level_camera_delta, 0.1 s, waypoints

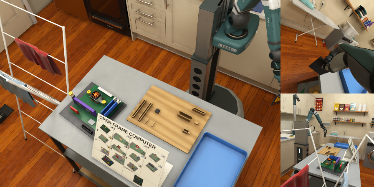R 622 1333 868, 2 100 0, 30 -1 -95, 2, tips 15 38 124, 20 54 126, 4 55 125. Base. Camera 1547, -8 82 57, 100 9 0

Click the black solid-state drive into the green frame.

R500500500500500500498t502515494i500490496m501496498 B476500500
